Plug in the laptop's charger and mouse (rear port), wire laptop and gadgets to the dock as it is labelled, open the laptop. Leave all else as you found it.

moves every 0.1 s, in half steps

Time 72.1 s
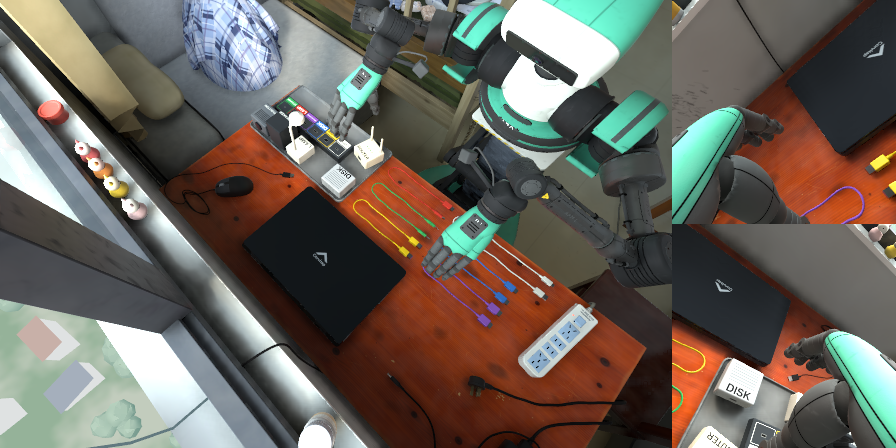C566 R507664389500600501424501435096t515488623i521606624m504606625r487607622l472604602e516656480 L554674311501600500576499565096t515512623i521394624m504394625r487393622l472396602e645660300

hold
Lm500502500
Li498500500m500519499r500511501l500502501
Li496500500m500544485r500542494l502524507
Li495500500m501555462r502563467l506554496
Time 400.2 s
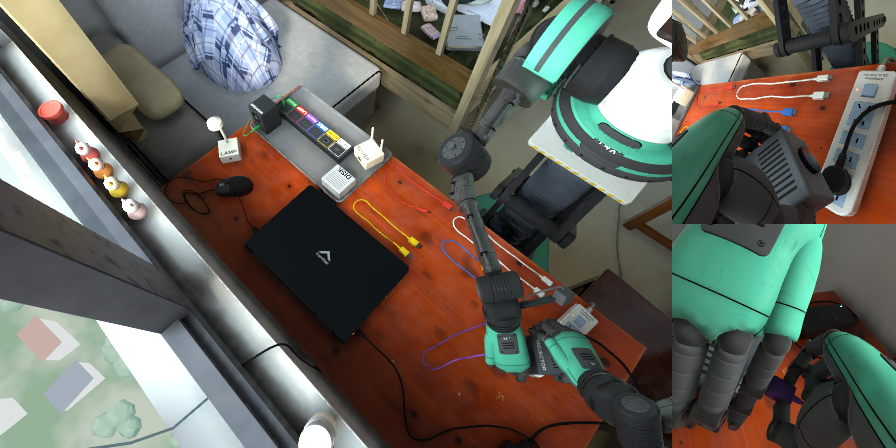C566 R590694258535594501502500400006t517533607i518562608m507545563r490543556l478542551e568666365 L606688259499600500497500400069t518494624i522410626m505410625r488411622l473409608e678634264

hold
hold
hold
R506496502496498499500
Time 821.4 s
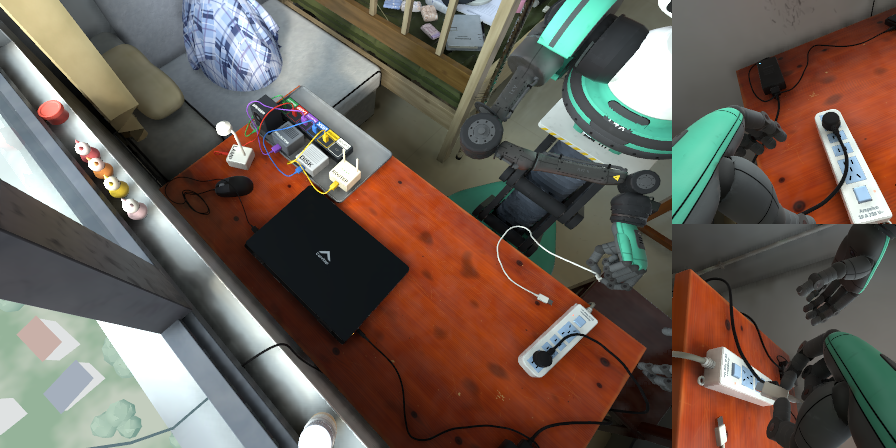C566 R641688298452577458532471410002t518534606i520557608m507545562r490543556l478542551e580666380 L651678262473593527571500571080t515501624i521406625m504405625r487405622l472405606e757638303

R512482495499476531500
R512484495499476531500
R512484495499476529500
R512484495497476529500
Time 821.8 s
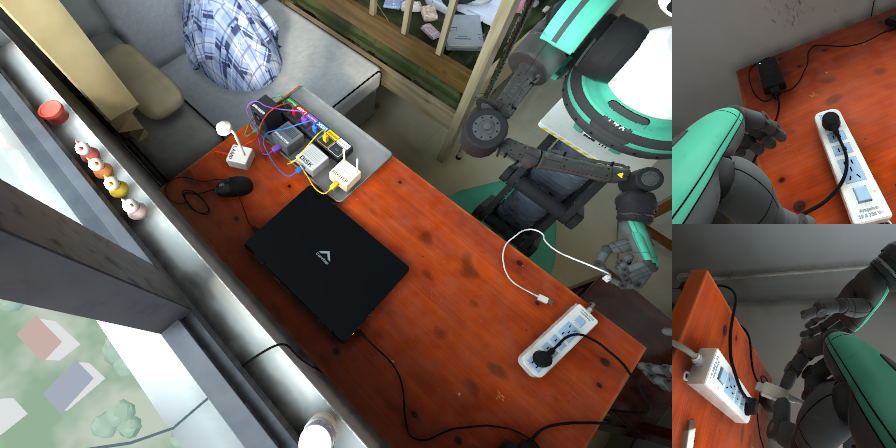C566 R643685297445566449551478417002t518534606i520557608m507545562r490543556l478542551e579659377 L651678262474593527571500571080t515501624i521406625m504405625r487405622l472405606e757638303

R512484495497476529500
R512484495499476531500
R512482495499476531500e493458487
R510484495498478527500
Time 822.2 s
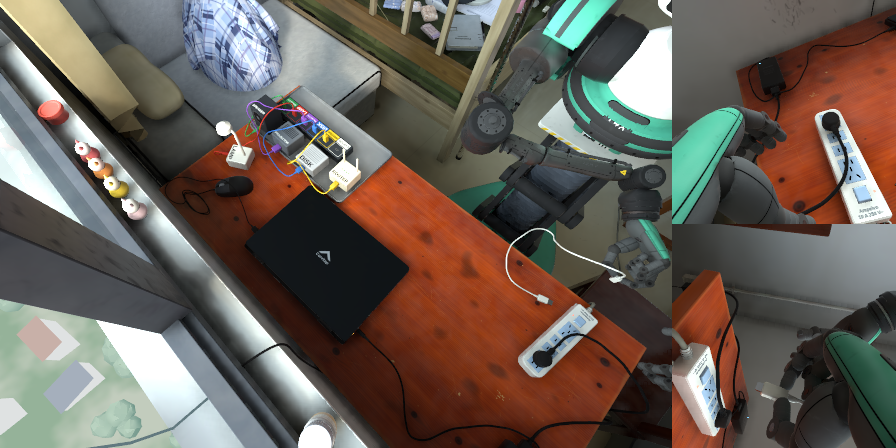C566 R646681295441550436570491429002t518534606i520557608m507545562r490543556l478542551e578652375 L651678262474593527571500571080t515501624i521406625m504405625r488405622l472405606e757638303

R508488496500482521500
R505494497500488515500
hold
R500498500
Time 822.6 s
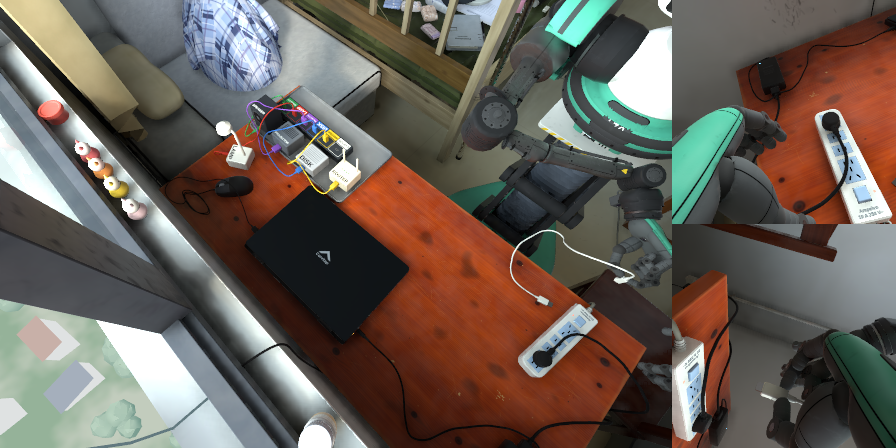C566 R647679295442543430577499436002t518534606i520557608m507545562r490543556l478542551e577648374 L651678262474593527571500571080t515501624i521406625m504405625r487405622l472405606e757638303

hold
hold
hold
B500499500
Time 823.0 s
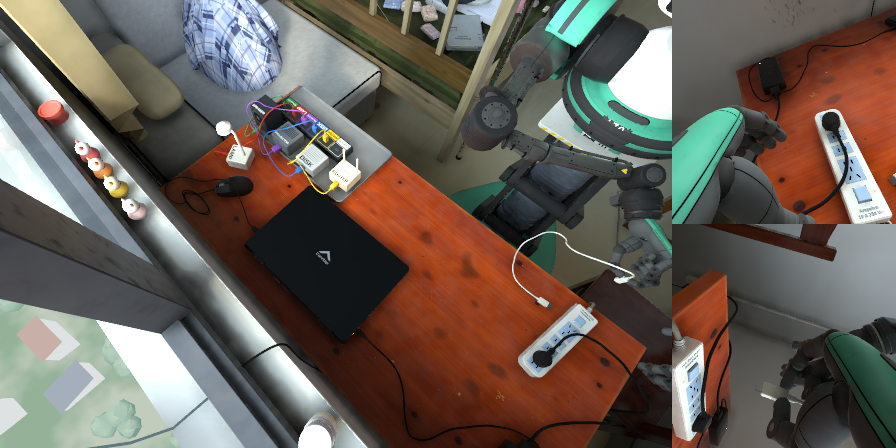C566 R647679295442543430577499436002t518534606i520557608m507545562r490543556l478542551e577648374 L651678262474593527571500571080t515501624i521406625m504405625r487405622l472405606e757638303

B501494499
Rt502512494i502486490 B503487497
B506479495
B507473493
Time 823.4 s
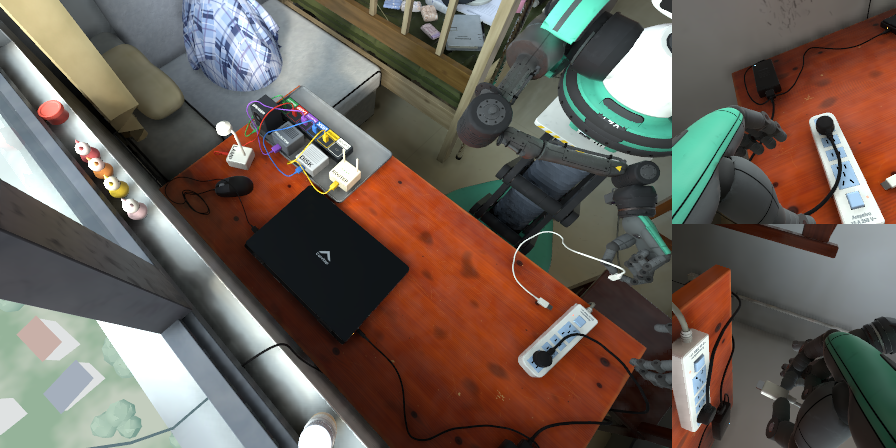C566 R643679297442543431576499435003t519534606i519557608m507545562r490543556l478542551e573648377 L647678264473593527571500570080t515501624i521406625m504405625r487405622l472405606e752638305

B508466492
B510460491
B512454490
B512450488
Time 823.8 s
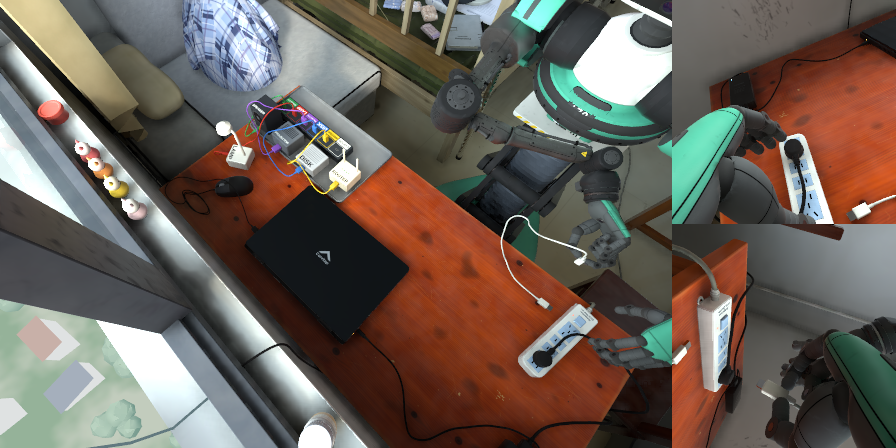C566 R625679307440543433574499433003t519534606i518557608m507545562r490543556l478542551e558648389 L629678274474593528573500568080t515501624i521406625m504405625r487405622l472405606e735638312

B513445487
L499498502 B515440486
B516436486
B516433485
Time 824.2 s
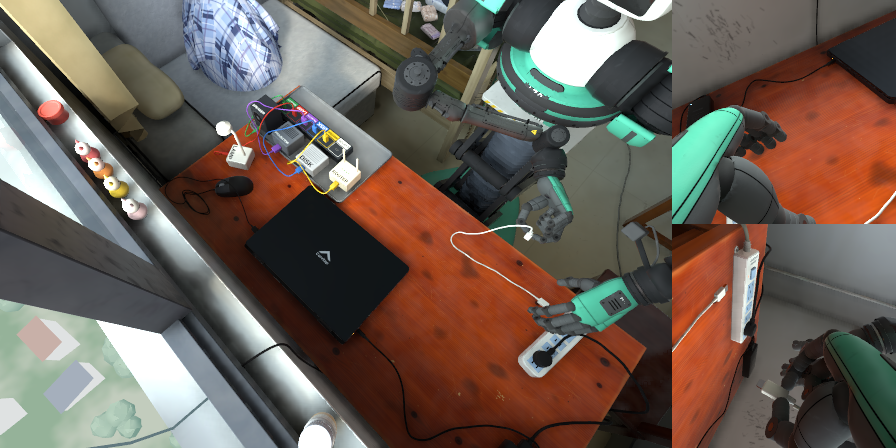C566 R600679322437543435572499430003t519534606i518557608m507545562r490543556l478542551e536648407 L602678289475593529576500565080t515501624i521406625m504405625r487405622l472405606e710638323

B516430484
B517428483
B517428483
B518428483
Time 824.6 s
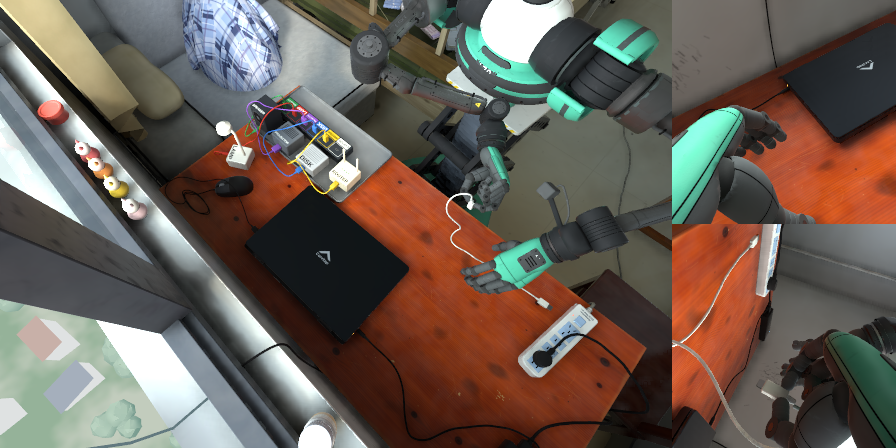C566 R573679340435543438569499427003t519534606i518557608m507545562r490543556l478542551e510648430 L574678307477593529578500562080t515501624i521406625m504405625r487405622l472405606e680638337

B518427483
B517428483
B516430484
B516433485
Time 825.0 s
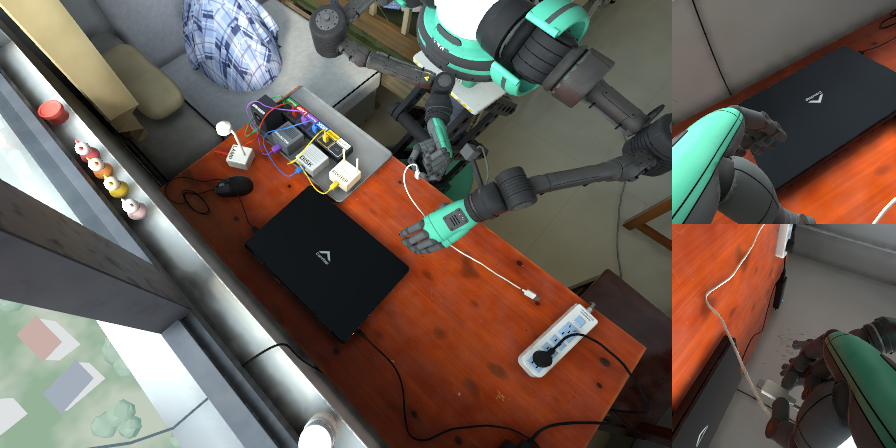C566 R544679361432543441565499424003t519534606i518557608m507545562r490543556l478542551e485648455 L543678328478593531581500558080t515501624i521406625m504405625r487405622l472405606e651638354

B516436485
B515439486
B514443487
Rt500512493 B513448488
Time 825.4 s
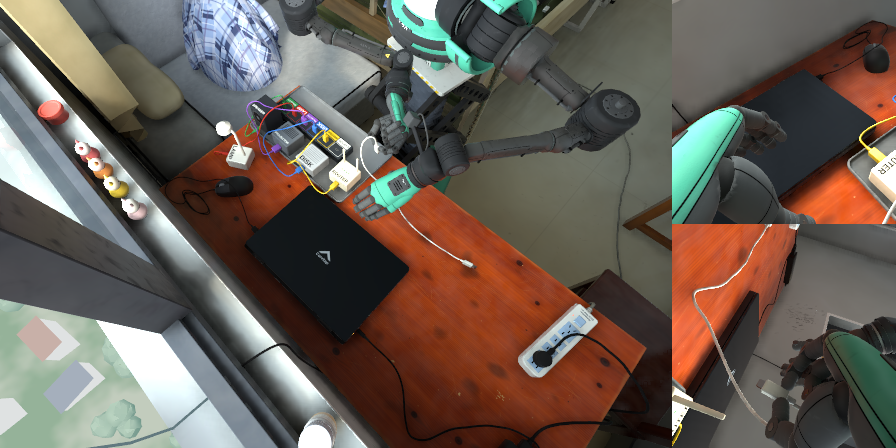C566 R516679384429543444561499421003t519534606i518557608m507545562r490543556l478542551e465648476 L514678351480593532584500554080t515501624i521406625m504405625r487405622l472405606e626638369

B511454489
B510459490
B509465492
B507472494
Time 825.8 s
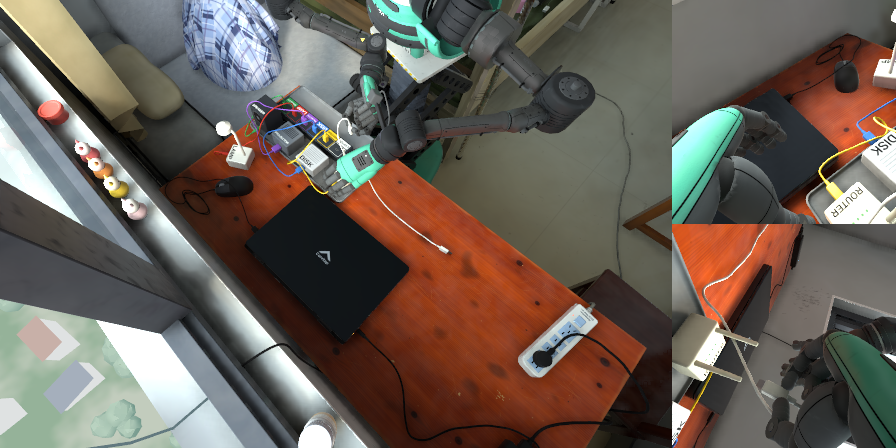C566 R500679398427543446559499419003t519534606i518557608m507545562r490543556l478542551e452648492 L497678365481593532586500552080t515501624i521406625m504405625r487405622l472405606e610638380

B505479495
B503486496
B502493498
hold
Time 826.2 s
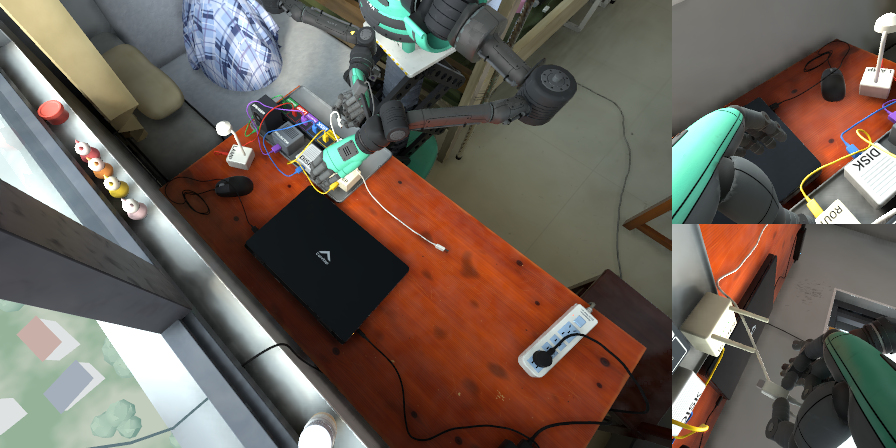C566 R494679404427543447558499419003t519534606i518557608m507545562r490543556l478542551e447648498 L490678371481593532586500551080t515501624i521406625m504405625r487405622l472405606e604638384

hold
hold
hold
hold
